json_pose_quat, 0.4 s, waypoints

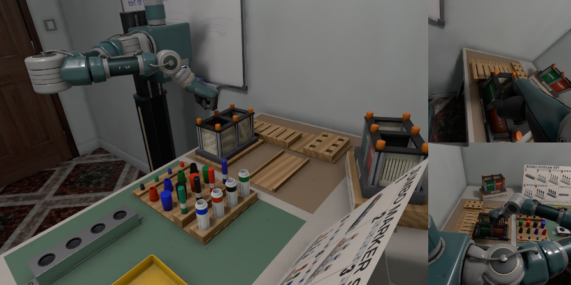R 397 -101 131, -6 6 -100, 64 77 1, 0, tips 35 65 102, 20 42 63, 6 41 66, -10 38 58, -22 38 54. Base. Camera 1055 -724 490, -64 62 -46, 72 69 -8
{"arm": {"position": [0.397, -0.101, 0.131], "rotation": [0.037, -0.339, -0.940, -0.019], "gripper": 0.000, "thumb": [0.035, 0.065, 0.102], "index": [0.020, 0.042, 0.063], "middle": [0.006, 0.041, 0.066], "ring": [-0.010, 0.038, 0.058], "little": [-0.022, 0.038, 0.054]}, "base": [0.000, 0.000, 0.000]}

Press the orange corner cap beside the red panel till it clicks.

{"arm": {"position": [0.396, -0.168, 0.137], "rotation": [0.038, -0.339, -0.940, -0.017], "index": [0.020, 0.041, 0.064], "middle": [0.006, 0.040, 0.064], "ring": [-0.010, 0.037, 0.059]}, "base": [0.000, 0.000, -0.001]}
